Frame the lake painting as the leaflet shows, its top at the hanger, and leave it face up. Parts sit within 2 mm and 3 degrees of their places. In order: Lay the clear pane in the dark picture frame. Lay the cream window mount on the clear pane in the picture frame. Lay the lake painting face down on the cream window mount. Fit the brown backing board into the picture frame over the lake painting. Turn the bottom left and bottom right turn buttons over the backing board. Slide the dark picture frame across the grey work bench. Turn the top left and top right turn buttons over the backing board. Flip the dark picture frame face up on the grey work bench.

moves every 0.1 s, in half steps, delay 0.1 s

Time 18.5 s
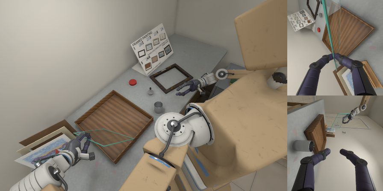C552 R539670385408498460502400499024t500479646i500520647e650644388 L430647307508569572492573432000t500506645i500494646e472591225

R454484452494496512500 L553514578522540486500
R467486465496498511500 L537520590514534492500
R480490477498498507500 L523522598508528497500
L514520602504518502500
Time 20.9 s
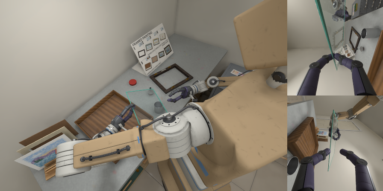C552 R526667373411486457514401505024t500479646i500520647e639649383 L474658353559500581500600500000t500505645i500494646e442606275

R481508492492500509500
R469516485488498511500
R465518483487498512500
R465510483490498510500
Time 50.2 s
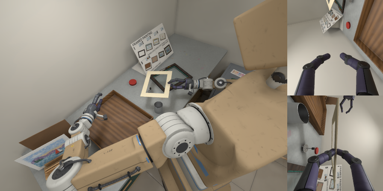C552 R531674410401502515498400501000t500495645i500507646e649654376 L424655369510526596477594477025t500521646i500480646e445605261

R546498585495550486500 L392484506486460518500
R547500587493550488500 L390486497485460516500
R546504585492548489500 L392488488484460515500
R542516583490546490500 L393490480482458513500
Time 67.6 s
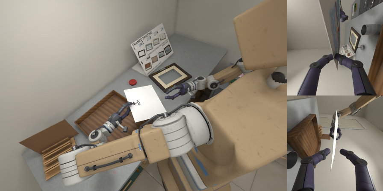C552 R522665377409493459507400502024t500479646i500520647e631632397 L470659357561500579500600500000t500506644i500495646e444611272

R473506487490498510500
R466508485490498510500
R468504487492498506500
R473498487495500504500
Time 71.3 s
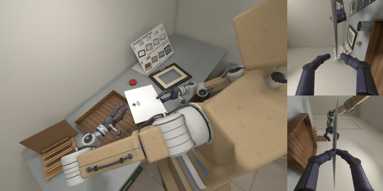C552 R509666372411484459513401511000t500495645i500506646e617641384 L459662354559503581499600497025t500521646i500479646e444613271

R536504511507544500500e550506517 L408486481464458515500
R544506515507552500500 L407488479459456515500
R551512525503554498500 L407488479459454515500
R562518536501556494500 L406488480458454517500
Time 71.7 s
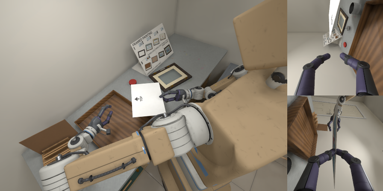C552 R516668376402486489514401501000t500496645i500506646e631644387 L436660350529532590495595468025t500521646i500479647e445591258

R569520549498554491500 L405488483458456517500
R570520560496550488500e545518487 L407488482458456517500e513468478
R567520573495548486500e537510490 L405488483458454517500
R560518580492542486500e531506495 L406490485459454515500
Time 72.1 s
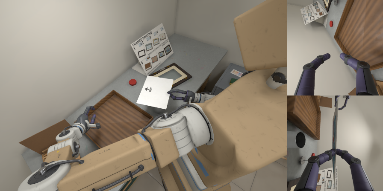C552 R528672387403493523507400498000t500496645i500506646e640647385 L417659346499557582499582443025t500521646i500480647e448584253

R552518586492538486500e524500499 L405490486459454515500
R545516591492534486500e518494507 L403488487456454515500
R536514593489530486500e512488513 L403488487458454517500
R533514595488528487500e508484517 L403490487459452515500
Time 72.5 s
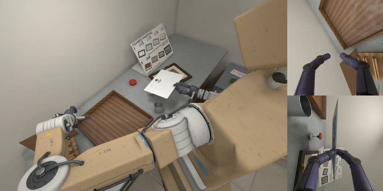C552 R540677406413505550496400503000t500496645i500506646e646647385 L395658342468576556514563423025t500521646i500480647e446586258

R530514597486526485500e503480520 L404492489459452515500
R527512600485524486500e501476524 L411496491459454515500
R523510598485522486500e496474525 L421496494462458513500
R520508590486520488500e493476525 L435494496467466512500
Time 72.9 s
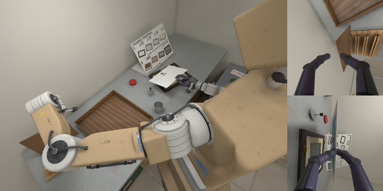C552 R546681428426519564487402515000t500496645i500506646e647643389 L372657338447583519535542416025t500521646i500480647e440599281

R520508580487518490500e491478522 L449494495473472510500
R517506570487514492500 L462494496480478510500
R513502555490512493500 L479494498488486507500
R510502540492508496500 L494496499494494505500
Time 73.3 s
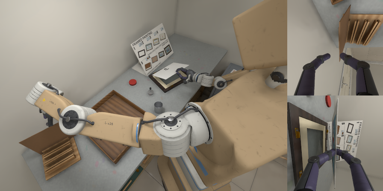C552 R549684446436531571483405526000t500496645i500506646e646638394 L360656336442581491551528418025t500521646i500480647e442598304

R505500524496504498500
R503498508
R503496500499502498500
hold
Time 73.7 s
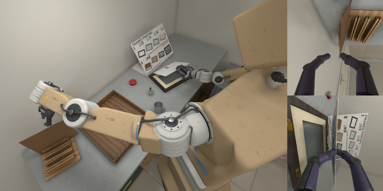C552 R550685452440535572481406530000t500496645i500506646e645637395 L359656336441580487552526419025t500521646i500480647e443597307

hold
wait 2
L505496496
R502502499
R501512502500500497500
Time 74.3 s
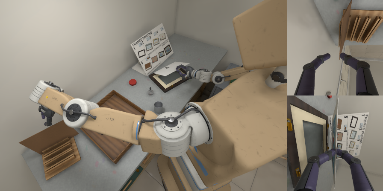C552 R550685452441536572481407531000t500496645i500506646e645637395 L359656336440579488552526419025t500521646i500480647e443597307

R501522502499500496500
R498530501499500496500
R498532501499500496500
R498526501
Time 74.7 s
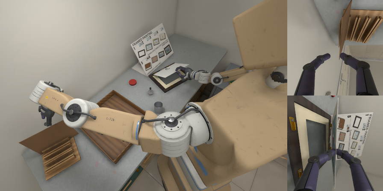C552 R550690453442537572479407531000t500496645i500506646e642639394 L358656336440579488552526419025t500521646i500480647e443597307

R497516500
R495506496
R496502495499500498500
R499502496496500498500
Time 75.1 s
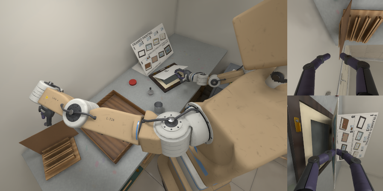C552 R548694453442538572477408531000t500496645i500506646e639640392 L358656336440579488552526419025t500521646i500480647e443597307

R502506496492500499500
R507512500488500497500e497490510
R510516500486500495500
R510520500488500494500
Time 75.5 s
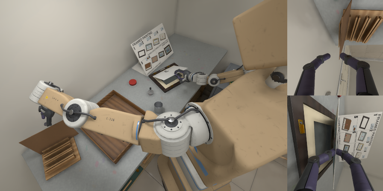C552 R548697453443543570476410536000t500495645i500506646e639640393 L358656336440579488552526419025t500521646i500480647e443597307

R509522496488500494500
R508522494490500493500
R508522494490500493500
R506516495492500496500
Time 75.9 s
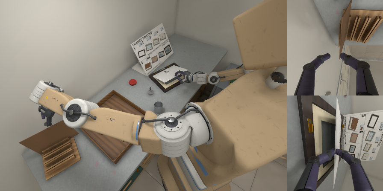C552 R550702452445551566472414543000t500495645i500506646e639639393 L358656336440579488552526419025t500521646i500480647e443597307

R503510498495500496500
R503504498
hold
hold
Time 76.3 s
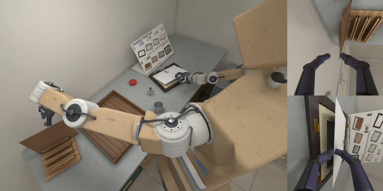C552 R551705452446555564470417546000t500494646i500506646e638640393 L358656336440579488552526419025t500521646i500480647e443597307

R501498502493500498500t500523487i500467478
R498496504487498492500t500508496i500488494
R498494507479498488500t500499500i500501500
R496492511474500485500t500497499i500503500
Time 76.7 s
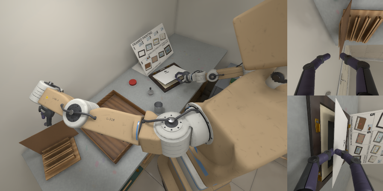C552 R550705452449562559466422552000t500492647i500506646e637637395 L359656336440579488552526419025t500521646i500480647e443597307

R496496511471500481500t500496499i500506500
R496498508471500481500t500484499i500519501
R498502507472500483500t500479499i500524500
R498504504474500485500t500484500i500517501
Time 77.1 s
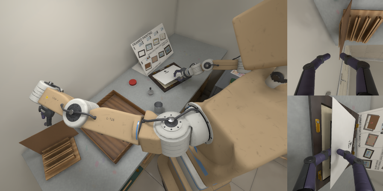C552 R549706454457577547458437565017t500482646i500516646e630633397 L358656336440579488552526419025t500521646i500480647e443597307

R498502501480500487500t500495500i500507500
R502500499487500492500
R496482515498502497500i500498500
R497474527500504497500i500499500e436474481
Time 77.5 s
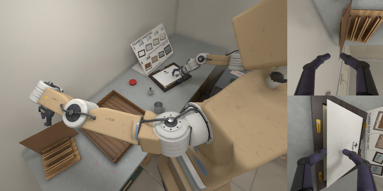C552 R549707455462585537453449572039t500472646i500528646e616626396 L358656336440579488552526419025t500521646i500480647e443597307

R504498499492500493500t500501500e442482476
R510524470486498491500
R504510482490498493500
R510500493491500492500e486516481 Le503500510
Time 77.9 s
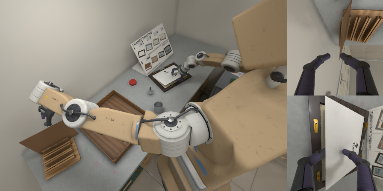C552 R547708456466588532451454574038t500473646i500527646e606623392 L358656336440579488552526419025t500521646i500480647e443597307

R516502488490502493500e493526473
R524506475488502494500e503534473
R521508474e514550479
R517496482e520550477
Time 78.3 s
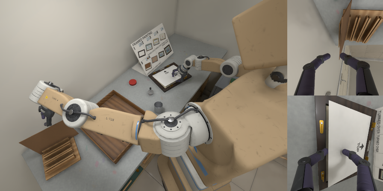C552 R549709453469592525449462577036t500474646i500527646e606628389 L358657336441579487552526419025t500521646i500480647e443597307

R517484482e522550476
R514468485501500502500e519540478
R515462496498496514500
R516462515494492529500
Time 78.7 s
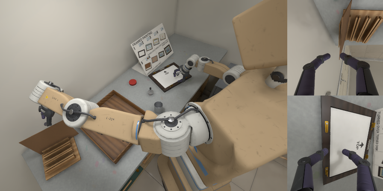C552 R551705451468591525450461577037t500473646i500527646e611639383 L358656336441579487552526419025t500521646i500480647e443597307

R526470535492490543500
R534474549492488553500
R542470546497484552500
R553460538505484544500
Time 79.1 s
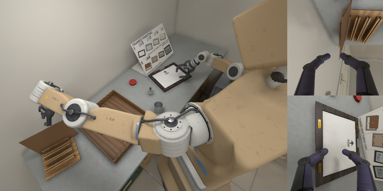C552 R556700459440578517458451576037t500473646i500527646e618637389 L358656336440579488552526419025t500521646i500480647e443597307

R563452531515486531500e574450552
R565450517522488513500e562478526
R567454503522490499500
R565456487521486492500
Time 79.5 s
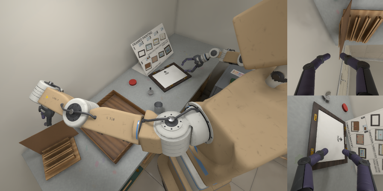C552 R568691466426564519460435565037t500473646i500527646e632627400 L358656336440579487552526419025t500521646i500480647e443597307

R566452478528482484500
R569450476536478478500
R556450471538472481500
R536452468537466493500
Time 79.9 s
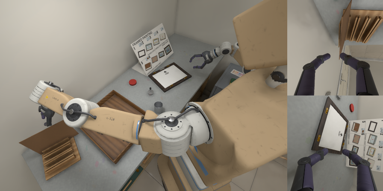C552 R583680462432569525442428539037t500473646i500527646e643640393 L359656336441579488552526419025t500521646i500480647e443597307

R504458462532468513500e535518484
R474466455524476532500e533530471
R461468437513492535500e525550444
R464464422506510528500e523562420
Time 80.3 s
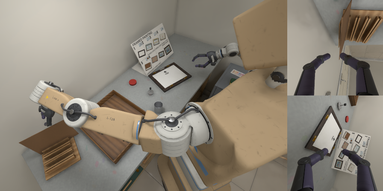C552 R581673455420555525448416516037t500473646i500527646e648644389 L359656336441579487552526419025t500521646i500480647e443597307

R482460416500520513500e529552421
R500462423496522498500e537530443
R507470440498518494500e539512469
R508478457498512494500e535500487
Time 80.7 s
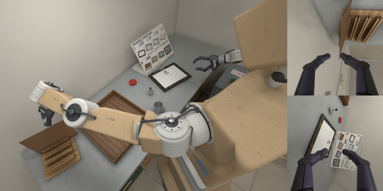C552 R578666439422551536454414523037t500473646i500527646e655654374 L359656336441579488552526419025t500521646i500480647e443597307

R505486476498506497500e524494499
Re516494505
hold
R502496499501500502500
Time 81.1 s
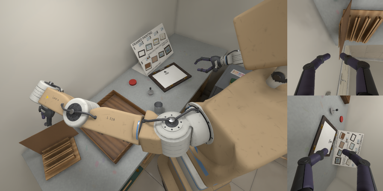C552 R579664435425554539453416525037t500473646i500527646e661654372 L359656336441579487552526419025t500521646i500480647e443597308

R503496498
hold
Lt500502500i500499500
R502498499 L505510496501498502500
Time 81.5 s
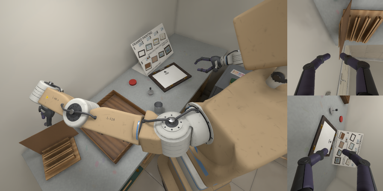C552 R579664435425553539453415525037t500473646i500527646e661654372 L359656336440579488552526419025t500521646i500479647e443597308

L504524495
L505536494i500499500
L506538495501500502500
L506534495
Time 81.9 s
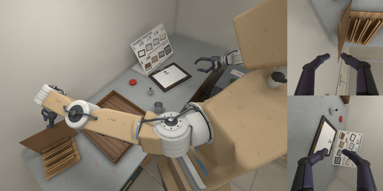C552 R579664435425553539453415525037t500473646i500527646e661654372 L359664335440579487553527419028t500523646i500478647e444602307

L505524494
L505518496
L505516496
L506518498
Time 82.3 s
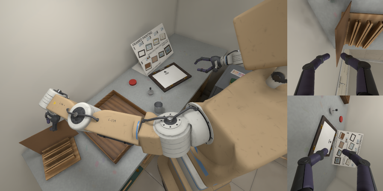C552 R579664435425553539453415525037t500473646i500527646e661654372 L359669335440579487553527420028t500523646i500478647e444604307

L506516498
L506514498
L505510496
hold
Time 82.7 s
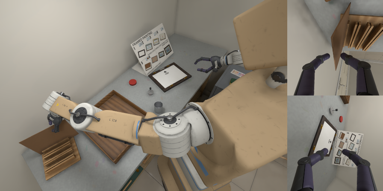C552 R579664435425553539453415525037t500473646i500527646e661654372 L359673335440579487553527420028t500523646i500478647e445606308

hold
hold
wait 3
L508494497
hold
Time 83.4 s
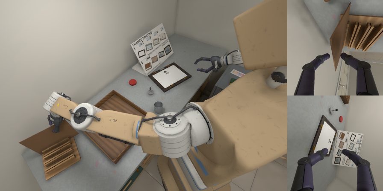C552 R579664435425553539453415525037t500473646i500527646e661654372 L359674335440579488553527420028t500523646i500478647e445606308

hold
hold
Rt500505500i500496500 Lt500496500i500505500
hold
Ri500496500 Lt500496500i500505500
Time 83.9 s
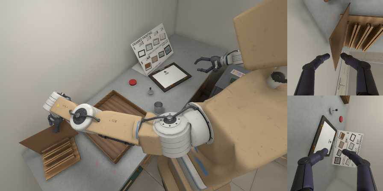C552 R579664435425553539453415525036t500474646i500526646e661654372 L359673335440579487553527420027t500522646i500479647e445606307

Rt500501500i500499500 Lt500496500i500506500
Rt500505499i500492498 Lt500496500i500506500
Rt500501500i500498500 Lt500496500i500506500
Rt500505498i500493498 Lt500496500i500506499
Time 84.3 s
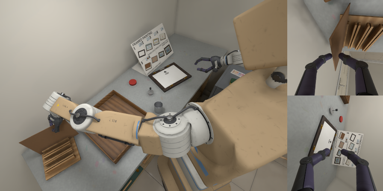C552 R579664435425553539453415525027t500478646i500522646e661654372 L359673335440579488553527420015t500517646i500485647e445606307

Rt500499501i500501501 Lt500496500i500506499
Lt500496500i500505500
Lt500496500i500505500
Lt500496500i500504500
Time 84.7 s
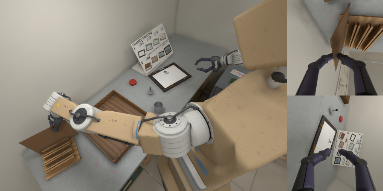C552 R579664435425553539453415525022t500480646i500519646e661654372 L359673335440579488553527420003t500512646i500492646e445606307

Lt500496498i500506497
Lt500485492i500523487
Lt500475485i500536474
R498498491498496501500e505496504 L504490499t500472482i500540469
R488500481499490506500e514494502 L504478499
R474504462500480510500e512498496 L504458499499500498500
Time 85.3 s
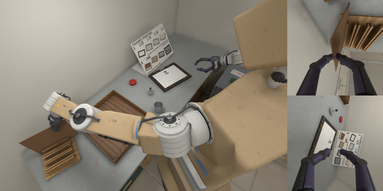C552 R579664434424553538453415525024t500479646i500520646e662654372 L359673335440579487553527419000t500508645i500495646e445606307

R458508437500468517500 L503438500495500496500
R444510417501458524500 L506420505492500496500t500474484i500540469
R439510408500456530500 L517412510492502496500
R443508410501462532500 L524416512498504501500
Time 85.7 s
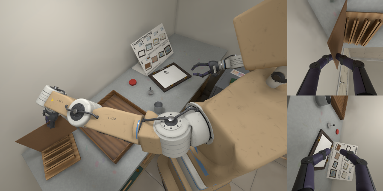C552 R569666422412544521459410515024t500479646i500520646e662655369 L359662335442580485553524418000t500508644i500495646e444599310

R456506423503470528500 L529438509509506508500e483488453
R463504433503476525500 L534456502518508514500e479506421
R467504435503478525500 L539464499524510515500
R463504427504480529500 L543460501532512519500
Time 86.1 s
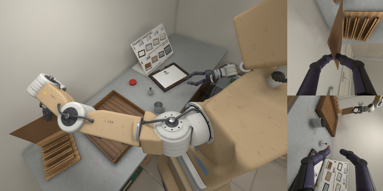C552 R558667404403525499475403506024t500479646i500520646e658659362 L364649338437577492548531417000t500508644i500495646e441596300

R458504417505480534500 L547454503538514524500
R457504412507482537500 L555448504540520527500
R462504416509486536500 L563442508540526527500
R472502436506492528500 L572438513542532526500
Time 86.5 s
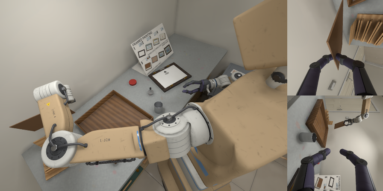C552 R549668387401502485498400500024t500479646i500520646e653662355 L372639340424563517531557424000t500508644i500495646e441595275

R485500459503496518500 L578436514539536526500
R494500479502498509500 L583440518535540524500e543440411
L589442519534544522500e544454425
L590450520529548519500
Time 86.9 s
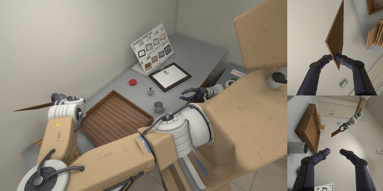C552 R545668377403487481513401497024t500479646i500520646e650663351 L387626344423539550501579439000t500508644i500495646e448583253

L591458522524552515500
L593474528518554507500
L593492535512556499500
L595508541506558488500
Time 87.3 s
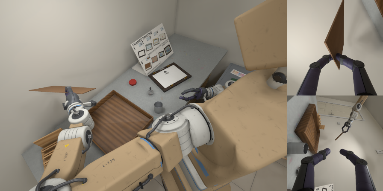C552 R545668377403487481514401498024t500479646i500520646e649663351 L406618350443522579475587457000t500508644i500495646e455577244

L591520542502556479500
L585524541500552473500
L583524541502550469500
L580520540502548466500
